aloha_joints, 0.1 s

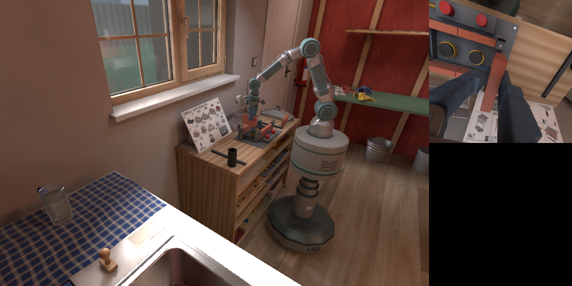R joints -74 19 114 0 46 26, 160 458 189, 0 2 -100, -75 67 1, 21. Torso joints 170. Base. Camera -1338 847 822, 87 -7 -48, -8 -100 1
[-1.292, 0.336, 1.991, 0.007, 0.796, 0.446, 0.24, 0.170, 0.000, 0.000, 0.000]

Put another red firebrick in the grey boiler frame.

[-1.285, 0.373, 2.023, 0.005, 0.735, 0.431, 0.00, 0.170, 0.000, 0.000, 0.000]
